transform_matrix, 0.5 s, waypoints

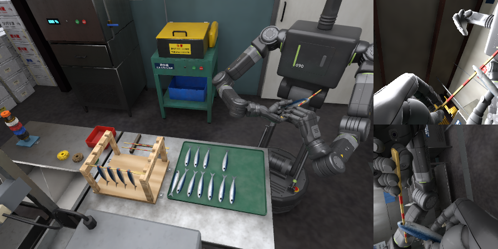R 345 13 283, -76 55 35, 21 72 -67, 8, tips 15 30 124, 16 61 126, 7 46 62, -10 43 56, -22 42 50. L 456 25 331, -40 -90 -17, 25 7 -97, 0, tips 16 -39 124, 22 -55 126, 4 -51 125, -13 -48 121, -28 -49 109. Base. Camera 1167 105 876, -57 -46 -68, -58 81 -7
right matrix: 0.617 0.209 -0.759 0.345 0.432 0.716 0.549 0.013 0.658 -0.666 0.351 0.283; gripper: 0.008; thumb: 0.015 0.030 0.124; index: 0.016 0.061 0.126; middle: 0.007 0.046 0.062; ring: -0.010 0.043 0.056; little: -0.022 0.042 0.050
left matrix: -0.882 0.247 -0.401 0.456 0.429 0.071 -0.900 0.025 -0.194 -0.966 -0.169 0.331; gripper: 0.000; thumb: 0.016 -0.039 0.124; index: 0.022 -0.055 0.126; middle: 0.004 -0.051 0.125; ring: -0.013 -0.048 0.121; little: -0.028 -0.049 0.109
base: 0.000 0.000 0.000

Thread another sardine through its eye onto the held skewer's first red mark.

right matrix: 0.614 0.223 -0.757 0.403 0.428 0.712 0.556 -0.007 0.663 -0.666 0.341 0.282; gripper: 0.000; thumb: 0.015 0.040 0.121; index: 0.017 0.051 0.122
left matrix: -0.882 0.248 -0.401 0.456 0.430 0.071 -0.900 0.025 -0.195 -0.966 -0.169 0.330; thumb: 0.014 -0.053 0.119; index: 0.021 -0.044 0.122; middle: 0.004 -0.046 0.123; ring: -0.012 -0.046 0.120
